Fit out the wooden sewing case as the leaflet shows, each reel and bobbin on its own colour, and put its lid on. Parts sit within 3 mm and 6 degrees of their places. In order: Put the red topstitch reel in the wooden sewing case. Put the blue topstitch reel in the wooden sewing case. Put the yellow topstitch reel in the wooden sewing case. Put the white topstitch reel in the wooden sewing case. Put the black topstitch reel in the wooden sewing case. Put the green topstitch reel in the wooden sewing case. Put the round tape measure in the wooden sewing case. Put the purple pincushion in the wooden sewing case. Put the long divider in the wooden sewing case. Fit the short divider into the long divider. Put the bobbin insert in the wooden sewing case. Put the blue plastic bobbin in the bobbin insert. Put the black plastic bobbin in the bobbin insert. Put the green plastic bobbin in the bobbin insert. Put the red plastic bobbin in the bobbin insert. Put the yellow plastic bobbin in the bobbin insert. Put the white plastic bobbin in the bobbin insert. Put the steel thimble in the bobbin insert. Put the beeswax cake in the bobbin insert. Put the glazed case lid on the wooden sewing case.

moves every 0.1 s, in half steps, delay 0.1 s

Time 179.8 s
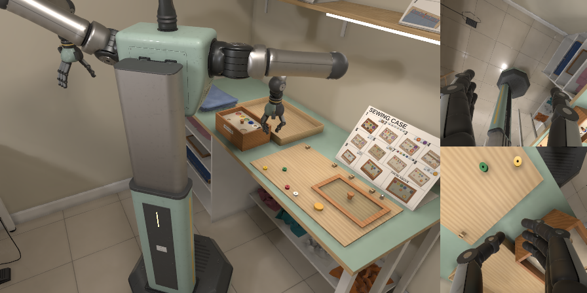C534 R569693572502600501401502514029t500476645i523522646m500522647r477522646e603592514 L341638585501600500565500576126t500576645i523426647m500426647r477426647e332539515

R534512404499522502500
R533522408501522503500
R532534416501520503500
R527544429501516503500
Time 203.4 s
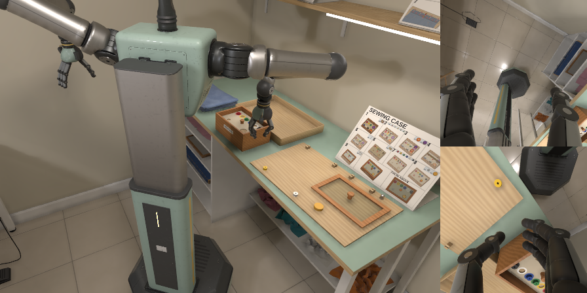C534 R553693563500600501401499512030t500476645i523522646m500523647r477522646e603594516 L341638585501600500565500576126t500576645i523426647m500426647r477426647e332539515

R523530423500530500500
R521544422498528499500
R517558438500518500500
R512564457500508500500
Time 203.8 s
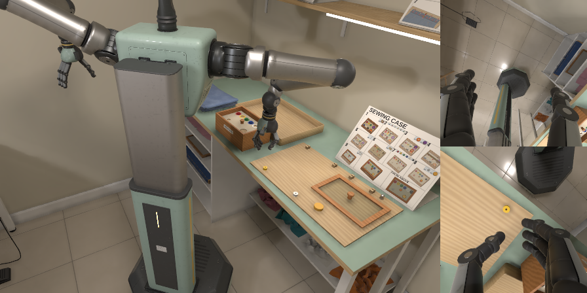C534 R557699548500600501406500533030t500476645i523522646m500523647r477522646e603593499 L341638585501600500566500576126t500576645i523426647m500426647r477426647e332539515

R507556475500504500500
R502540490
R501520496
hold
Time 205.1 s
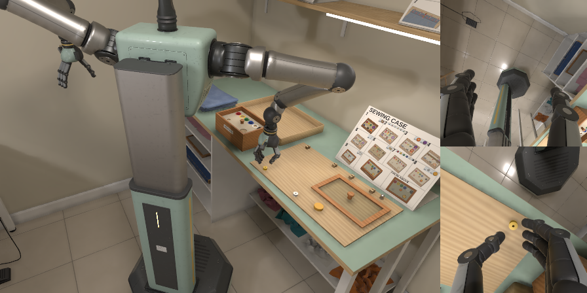C534 R559713540500600501408500540030t500476645i523522646m500523647r477522646e603596497 L341638585501600500566500576126t500576645i523426647m500426647r477426647e332539515

R500526500
R500534500
R500536500
R500530500
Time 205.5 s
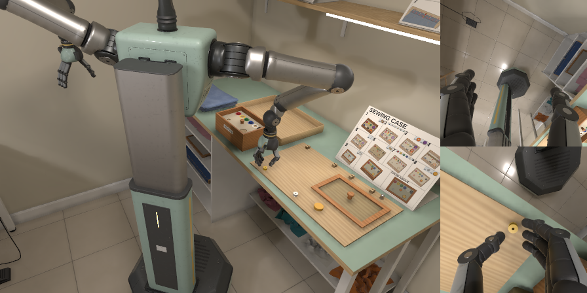C534 R559718540500600501408500540030t500476645i523522646m500523647r477522646e603598500 L341638585501600500565500576126t500576645i523426647m500426647r477426647e332539515

R499522497e501506515
hold
hold
hold
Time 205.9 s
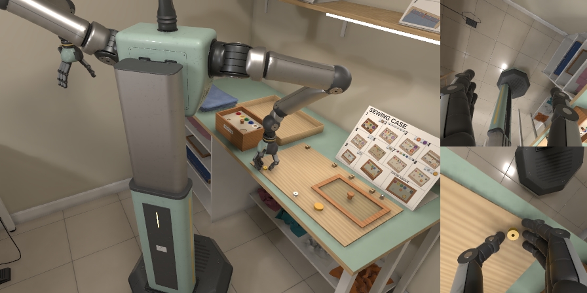C534 R559723540500600501408500540030t500476645i523522646m500523647r477522646e602600503 L341638585501600500566500576126t500576645i523426647m500426647r477426647e332539515

Rt500505499i500497500m500496499r500497500
Rt500506499i500495500m500494499r500495500
Rm500495500
Rt500505500i500495500m500496500r500495500
Rt500505500i500495500m500496500r500495500
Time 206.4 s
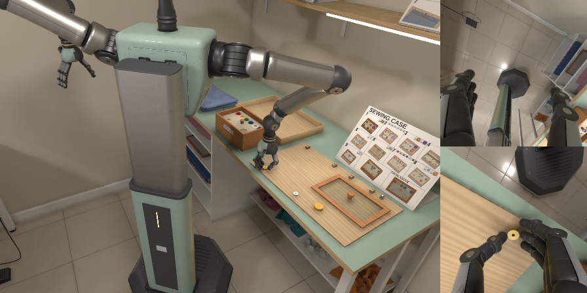C534 R559723540500600501408500540021t500480645i523519646m500519646r477519646e602600503 L341638585501600500565500576126t500576645i523426647m500426647r477426647e332539515

Rt500501500i500500501m500499500r500501500
Rt500502499i500500499m500499500r500500499
Rr500501500
R501490498t500504499i500498499m500496499r500498500
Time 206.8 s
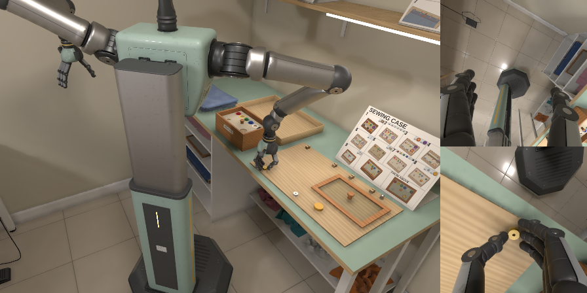C534 R559723540500600501408500540018t500482645i523516646m500518647r477516646e602600503 L341638585501600500565500576126t500576645i523426647m500426647r477426647e332539515

R501472498
R499448502
R497426507t500502499
R494418521
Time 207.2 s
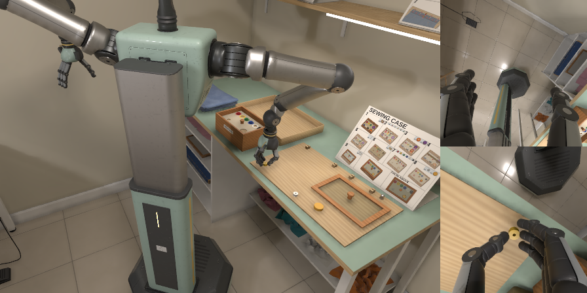C534 R559715541500600501408500540017t500483645i523515646m500518647r477515646e603597500 L341638585501600500565500576126t500576645i523426647m500426647r477426647e332539515

R490422537500504500500
R485434556500506500500
R481448574498506499500
R479460588498508499500e499498600
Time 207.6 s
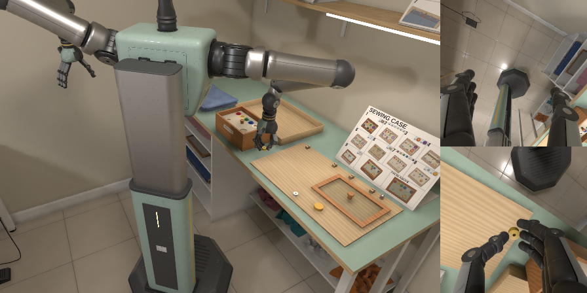C534 R557700548500600502409499542017t500483644i523514646m500518647r477515646e603594501 L341638584501600500565500576126t500576645i523426647m500426647r477426647e332539515

R477474596500510500500
R475484600500510500500
R475492600500510500500
R475496600500510500500
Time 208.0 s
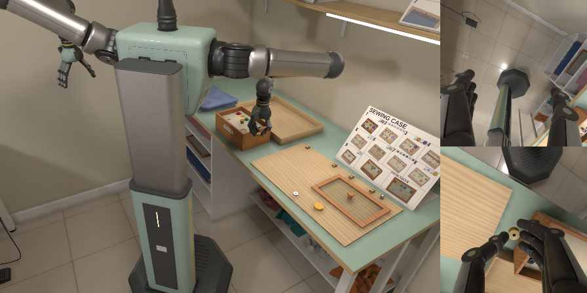C534 R551693572500600501413499549017t500483644i523514646m500518647r477515646e601594523 L341638585501600499566500576126t500576645i523426647m500426647r477426647e332539515

R476498598500510500500
R475500600500510500500
R475500602502510501500e460500583
R475500600502508501500e454498581
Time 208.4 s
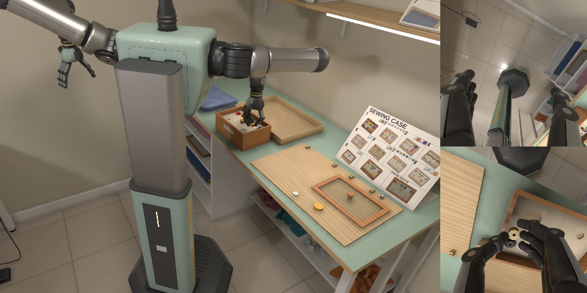C534 R546693595499600500417499555017t500483644i523514646m500518647r477515646e595596543 L341638585501600500566500576126t500576645i523426647m500426647r477426647e332539515

R475498600502508501500e449502579
R475498600500508500500e443504577
R477500600500508500500e438504575
R477500594e439500565
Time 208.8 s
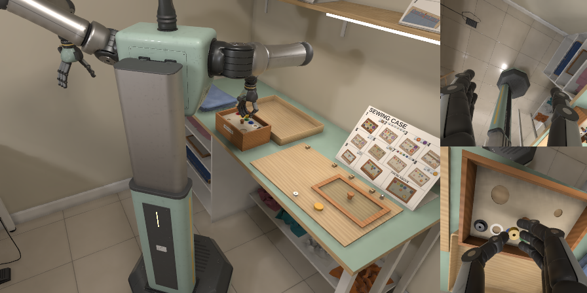C534 R540693617499600500420499561017t500483644i523514646m500518647r477515646e584596561 L341638585501600500565500576126t500576645i523426647m500426647r477426647e332539515

R478500588
R483502568503500499500
R492508538
R499510515
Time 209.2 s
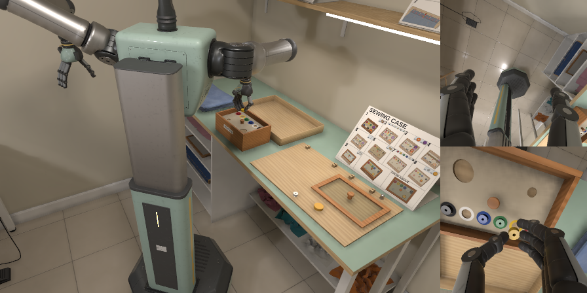C534 R535694635499600500421499562017t500483644i523514646m500518647r477515646e570597574 L340638585501600499565500576126t500576645i523426647m500426647r477426647e332539514

hold
hold
hold
hold
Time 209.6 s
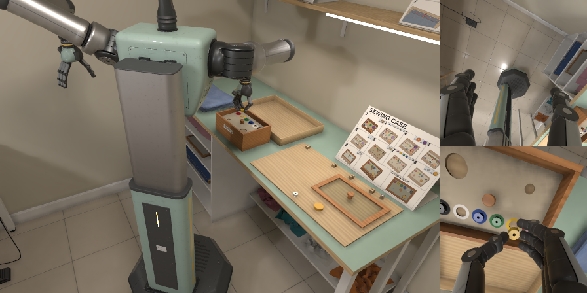C534 R535695636499600501421499562017t500483644i523514646m500518647r477515646e568597575 L341638585501600500565500576126t500576645i523426647m500426647r477426647e332539514

hold
hold
R502498494
hold
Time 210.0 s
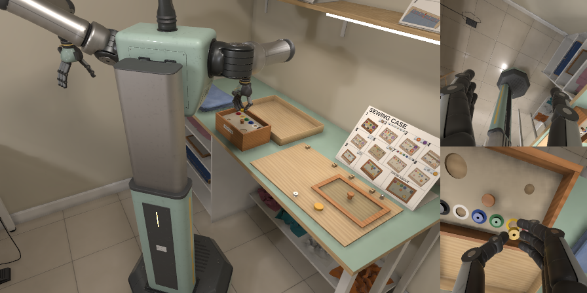C534 R535695636499600501421499562017t500483644i523514646m500518647r477515646e568597575 L341638585501600499565500576126t500576645i523426647m500426647r477426647e332539514

hold
hold
R503508499
R503518499
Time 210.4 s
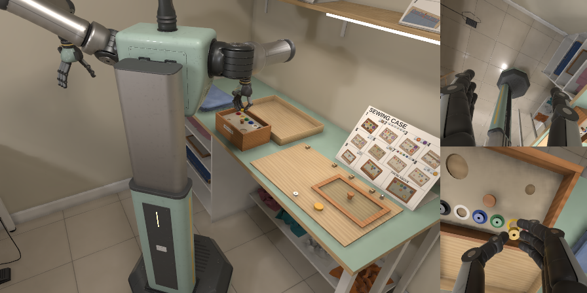C534 R535695635499600501421499562017t500483644i523514646m500518647r477515646e569597575 L341638585501600500565500576126t500576645i523426647m500426647r477426647e332539514

R503526499
R502526501
R502522501
R501518498
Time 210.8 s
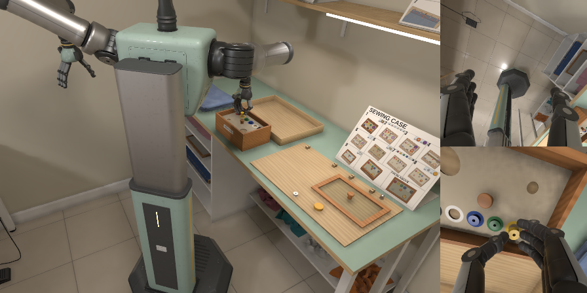C534 R536701636499600500421499562017t500483644i523514646m500518647r477515646e567600575 L341638585501600500565500576126t500576645i523426647m500426647r477426647e332539514

R501512496
R501508498
R503504499
R503504499
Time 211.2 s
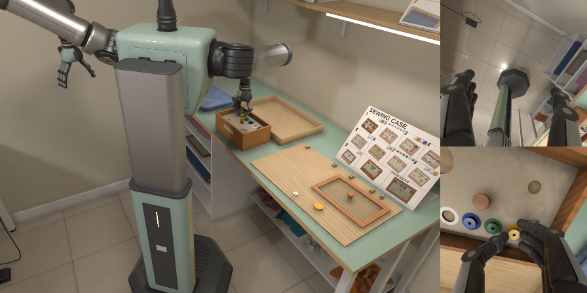C534 R536704636499600501421499562017t500483644i523514646m500518647r477515646e567602576 L341638585501600500566500576126t500576645i523426647m500426647r477426647e332539514

R503502499
R503502499t500501500
Rm500499500
R500500500t500499500m500501500
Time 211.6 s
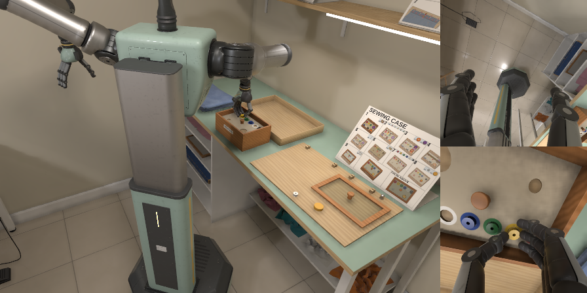C534 R536705636499600501421499562017t500483645i523514646m500518647r477515646e566603576 L341638585501600500565500576126t500576645i523426647m500426647r477426647e332539514

Ri500501500r500501500
Rt500499500i500502500m500502500r500502500
Rt500499500m500502500
Rt500498500i500502500m500503500r500502500
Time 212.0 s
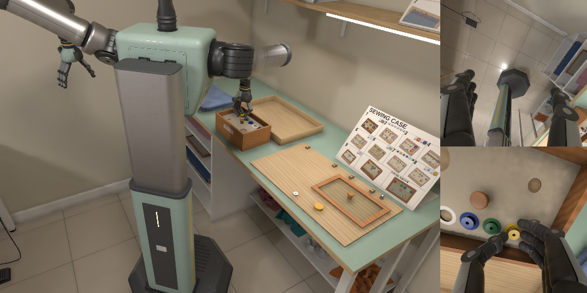C534 R536705637499600501421499562019t500482645i523515646m500519647r477516646e566603576 L341638585501600500566500576126t500576645i523426647m500426647r477426647e332539514

hold
Rt500497500i500501500
Rm500502500r500501500
hold
hold
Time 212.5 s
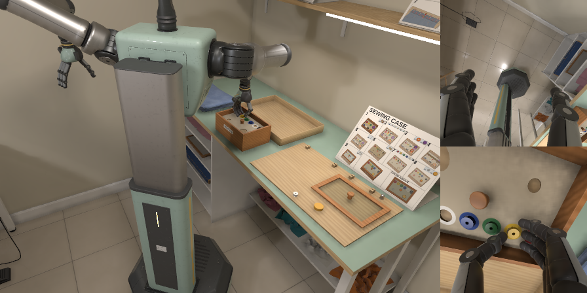C534 R536705637499600501421499562023t500480644i523517646m500520647r477517646e566603576 L341638585501600499566500576126t500576645i523426647m500426647r477426647e332539514

Rm500501501
hold
R501496496
R501478496t500501500
R501460496t500499500i500503500m500502500r500503500
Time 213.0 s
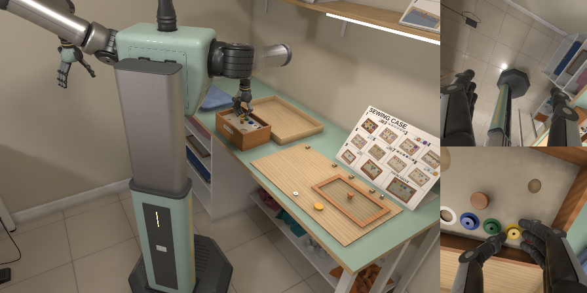C534 R536704636499600500421499562025t500479644i523517646m500522647r477518646e566603576 L341638585501600500565500576126t500576645i523426647m500426647r477426647e332539514

R508452486t500497500i500505500m500501499r500504500
R518456468r500504500
R534466444r500503500
R549478420i500502501e568480438
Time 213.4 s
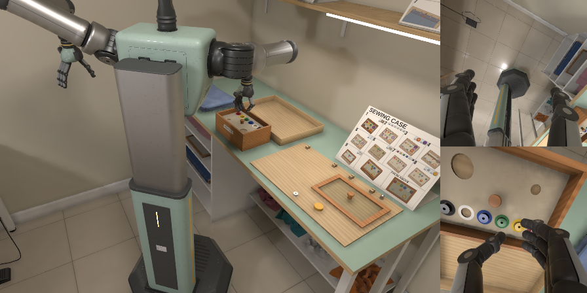C534 R538695632500600501421499562028t500477644i523521646m500523647r477521646e571598573 L340638585501600499565500576126t500576645i523426647m500426647r477426647e332539514

R557490406
R558492402
R558496404
R557498406
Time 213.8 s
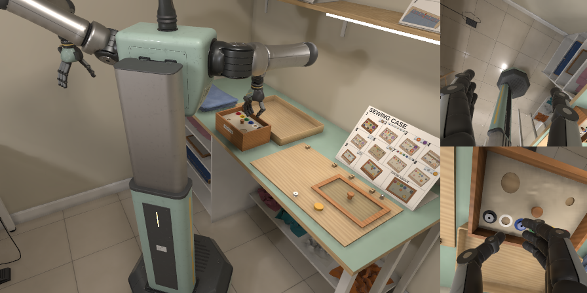C534 R549693615500600501421499562029t500476644i523523647m500523646r477522646e587595557 L341638585501600500566500576126t500576645i523426647m500426647r477426647e332539515

R553500405
R552498402
R551498398
R547500398
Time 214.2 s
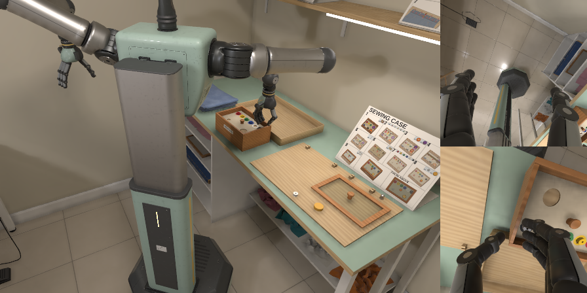C534 R561692594500600501421499562029t500476644i523523647m500523646r477522646e598594535 L341638585501600499566500576126t500576645i523426647m500426647r477426647e332539515

R545500397
R541498398
R536498398
R533500395
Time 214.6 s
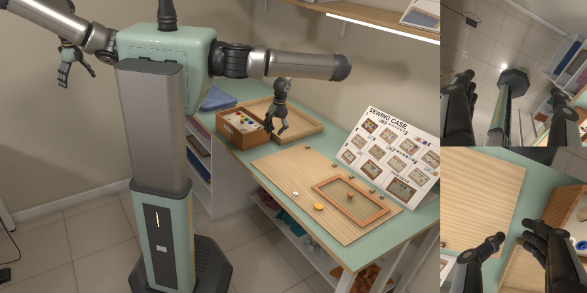C534 R572692569500600501421499562029t500476644i523523647m500523646r477522646e603592511 L341638585501600500566500576126t500576645i523426647m500426647r477426647e332539515

R530500392
R528498393
R524498391e469482377
R519498392
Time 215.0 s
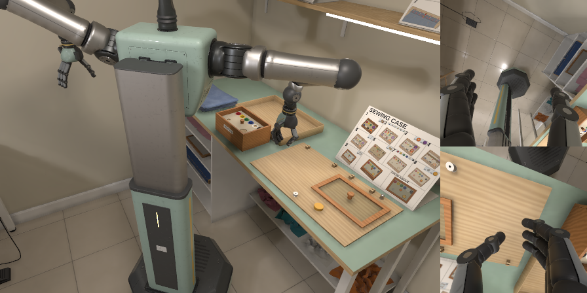C534 R579692545500600501421499561029t500476644i523523647m500523646r477522646e601588486 L341638585501600500566500576126t500576645i523426647m500426647r477426647e332539515

R518500391
R516502390501502498500
R515508392e437476399
R514518394500500500500e434478409
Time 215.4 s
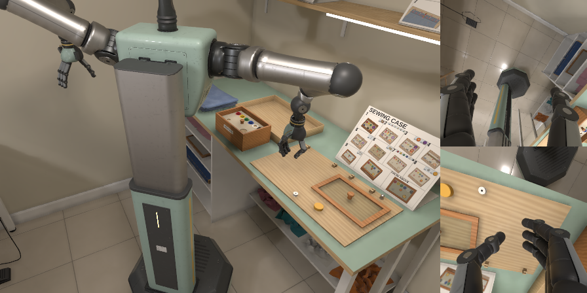C534 R583693521500600501422500562029t500476644i523523647m500523646r477522646e591583461 L341638584501600500565500576126t500576645i523426647m500426647r477426647e332539515

R513532402e443482431
R515546409e454490451
R511558431e477504476
R508566452e496514494
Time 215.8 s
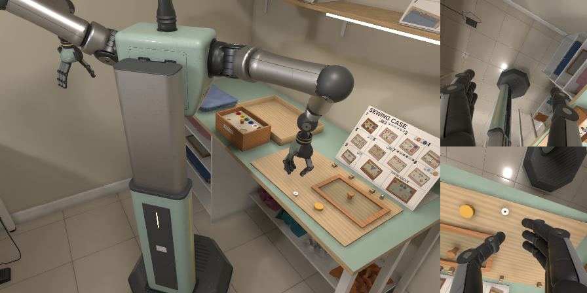C534 R586701501500600501421499562029t500476644i523523647m500523646r477522646e579580445 L341638584501600500566500576126t500576645i523426647m500426647r477426647e332539515

R505560474e507522505
R504542491e513518511
R501522498
R498506499
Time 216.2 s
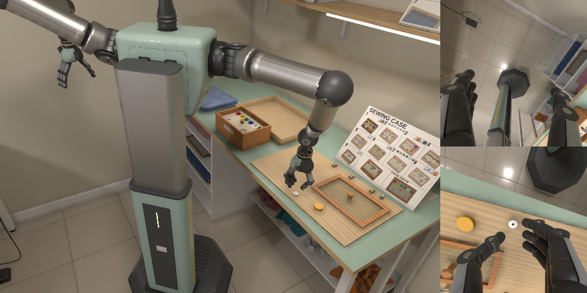C534 R587712496500600501421499562029t500476644i523523647m500523646r477522646e579584446 L341638584501600500565500576126t500576645i523426647m500426647r477426647e332539515

hold
hold
hold
hold
R499500502
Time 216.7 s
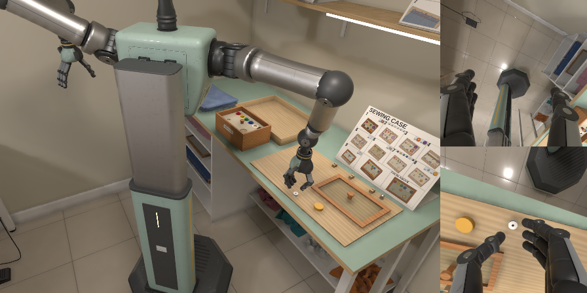C534 R587713496500600501421500562029t500476644i523523647m500523646r477522646e580584446 L341638584501600500566500576126t500576645i523426647m500426647r477426647e332539515

R499500504
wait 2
R500498500
hold
R501506498
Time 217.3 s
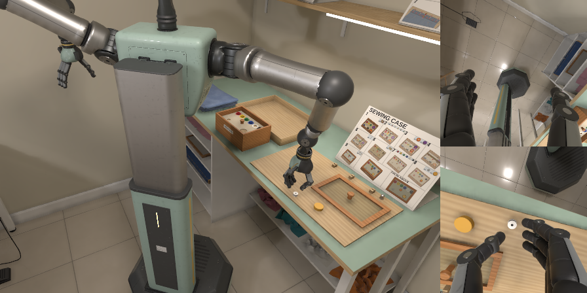C534 R586713496500600501421500562029t500476644i523523647m500523646r477522646e580584446 L341638584501600500566500576126t500576645i523426647m500426647r477426647e332539515

R501518498
R501530498
R501536498
R501534498
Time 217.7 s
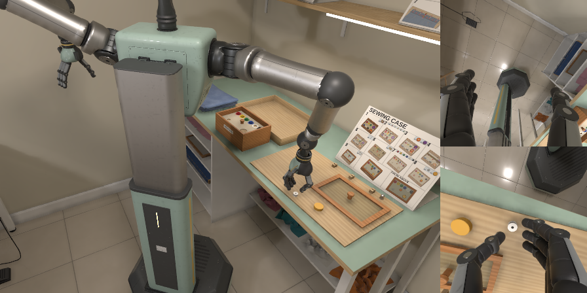C534 R587717496500600501421499562029t500476644i523523647m500523646r477522646e582586448 L341638584501600500565500576126t500576645i523426647m500426647r477426647e332539515

R501526498e508516512
R499514497e499514502
Re498506499
hold
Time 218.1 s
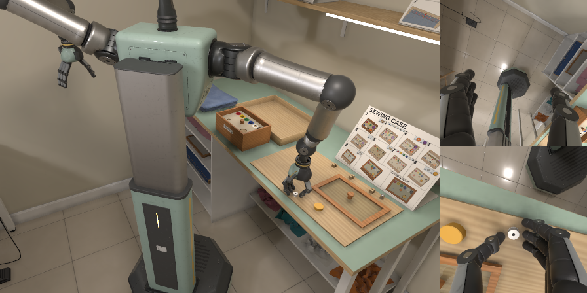C534 R587723496500600501421499562029t500476644i523523647m500523646r477522646e584589451 L341638584501600500566500576126t500576645i523426647m500426647r477426647e332539515

hold
Rt500502500i500496500m500497500r500497500
Rt500504500i500494500m500495500r500495500
hold
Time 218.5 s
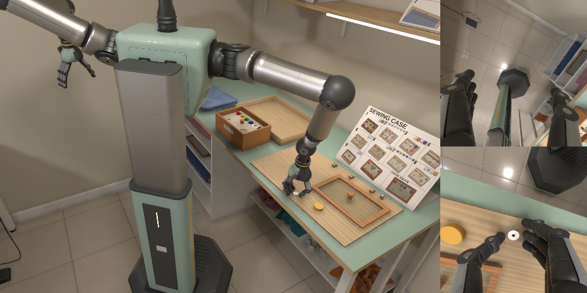C534 R587723495500600501421500562028t500477644i523521647m500522646r477521646e584589451 L341638584501600500565500576126t500576645i523426647m500426647r477426647e332539515

Rt500504500i500494499m500495500r500495500
Rt500504501i500495500m500495500r500495500
Rt500504500m500495500
Rt500504500r500497500
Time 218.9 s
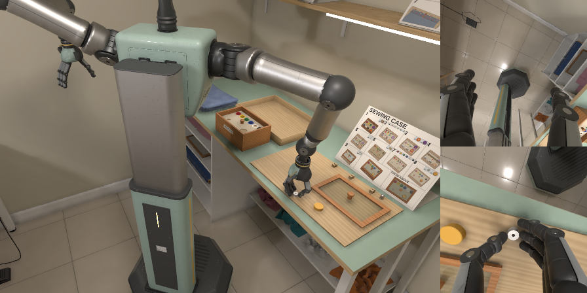C534 R587723495500600501421500562019t500481645i523516646m500517647r477516646e584589451 L341638584501600500565500576126t500576645i523426647m500426647r477426647e332539515

Rt500502499i500500499m500499499r500500499
R500490500i500500499
R499470502t500504499i500498500m500496499r500499500
R499446504i500498500
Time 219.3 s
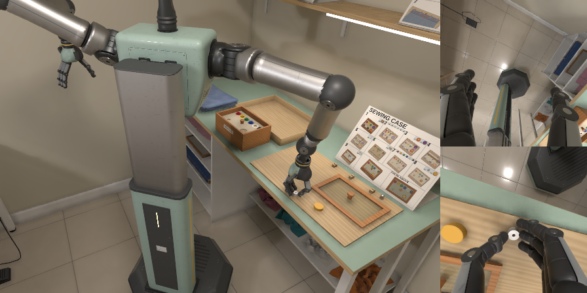C534 R587722495500600501421500562018t500482645i523514646m500517647r477514646e583588450 L341638584501600500566500576126t500576645i523426647m500426647r477426647e332539515

R499422508t500503499e468466466
R497408520
R495408535
R495424554
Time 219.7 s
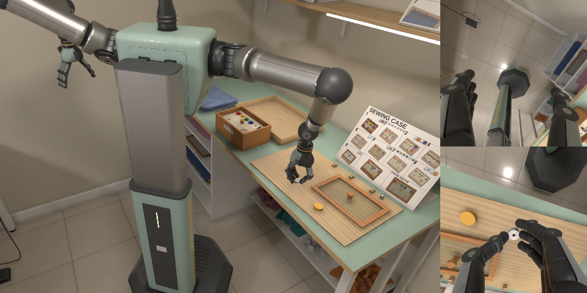C534 R586704499500600501421499562017t500483645i523512646m500517647r477513646e578581444 L341638584501600500565500576126t500576645i523426647m500426647r477426647e332539515

R495446571e526504527
R491468586
R489486598
R484496605
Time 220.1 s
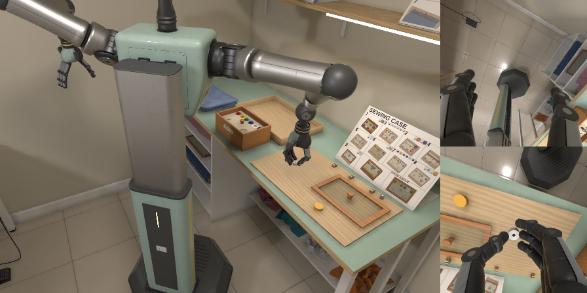C534 R585693515500600501421499562017t500483645i523512646m500517647r477513646e583581450 L341638584501600500566500576126t500576645i523426647m500426647r477426647e332539515

R480500604
R474500603
R469500599
R467500599
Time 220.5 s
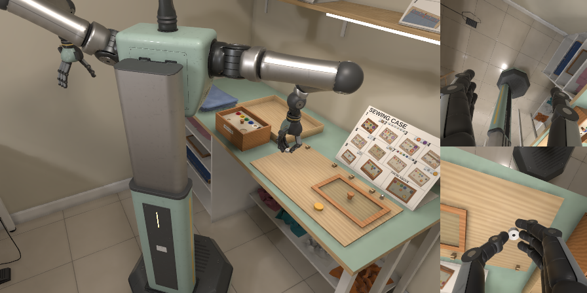C534 R580693538500600501421500562017t500483645i523512646m500517647r477513646e597586472 L341638585501600500566500576126t500576645i523426647m500426647r477426647e332539515

R464500600
R463498597
R463498597e511508618
R463500597e502504618
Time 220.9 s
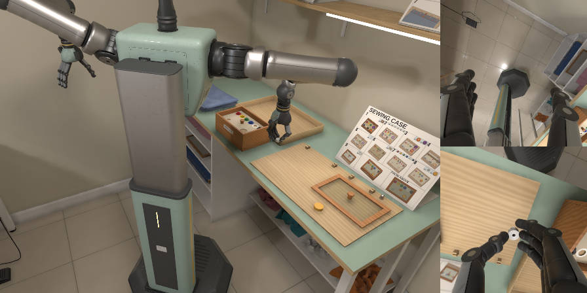C534 R572693560500600501422499562017t500483645i523512646m500517647r477513646e603591497 L341638585501600500566500576126t500576645i523426647m500426647r477426647e332539515

R463498599500500500500e493508615
R460500594
R460498596
R460500594
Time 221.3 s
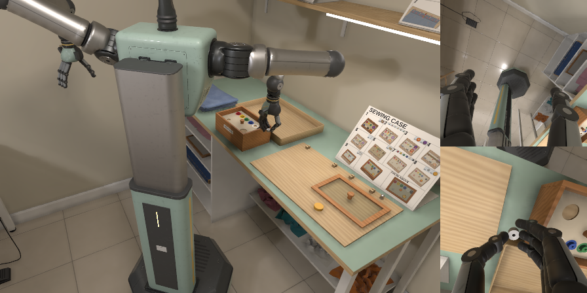C534 R564693582500600500422500562017t500483645i523512646m500517647r477513646e602593523 L341638585501600500566500576126t500576645i523426647m500426647r477426647e332539515

R460500594
R463500593
R467500582e462498578
R474502563
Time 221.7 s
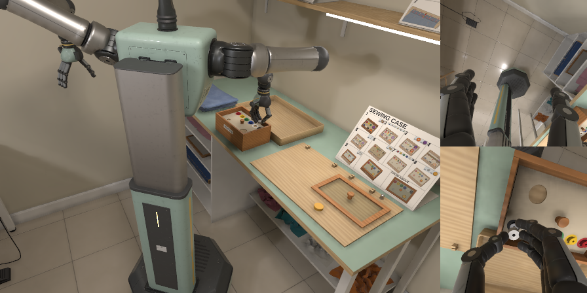C534 R555694603500600500422500562017t500483645i523512646m500517647r477513646e594595544 L341638585501600500566500576126t500576645i523426647m500426647r477426647e332539515

R483508539
R494510515
R499504502
hold
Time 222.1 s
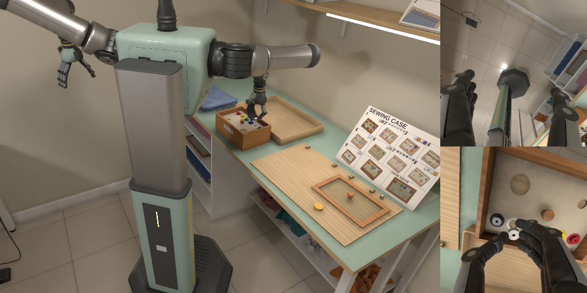C534 R552695611500600500422500562017t500483645i523512646m500517647r477513646e589596553 L341638585501600500566500576126t500576645i523426647m500426647r477426647e332539514

hold
Rt500502500m500495498
hold
hold
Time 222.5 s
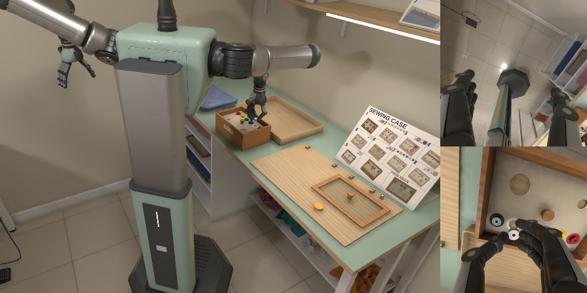C534 R552695611500600501422499562017t500482645i523512646m500517647r477513646e589596553 L341638585501600500565500576126t500576645i523426647m500426647r477426647e332539515

R502498494
hold
hold
hold
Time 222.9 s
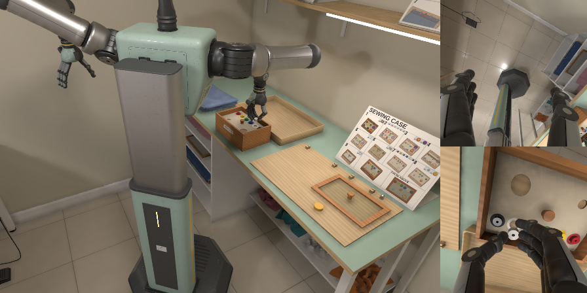C534 R552695610500600501422499562017t500482645i523512646m500516647r477513646e589596553 L341638585501600500565500576126t500576645i523426647m500426647r477426647e332539515

hold
R501508498
R501518498
R501524498
R500528500
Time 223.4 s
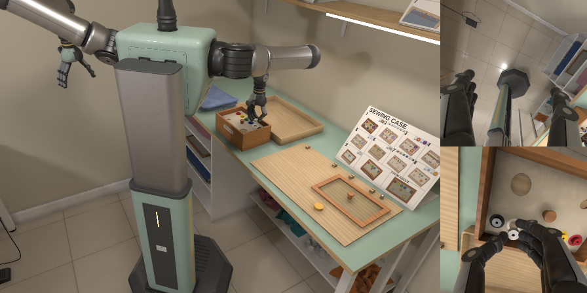C534 R552697610500600501422499562017t500482645i523512646m500516647r477513646e589597553 L341638585501600500565500576126t500576645i523426647m500426647r477426647e332539515

R498524499
R499518497
R501510498
R503506499
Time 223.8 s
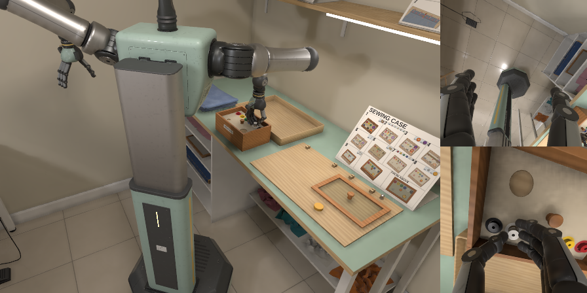C534 R552702611500600501422499562017t500482645i523512646m500516647r477513646e588600554 L341638585501600500566500576126t500576645i523426647m500426647r477426647e332539515

R503506499
R503506499
R503504499
R501502498m500497499
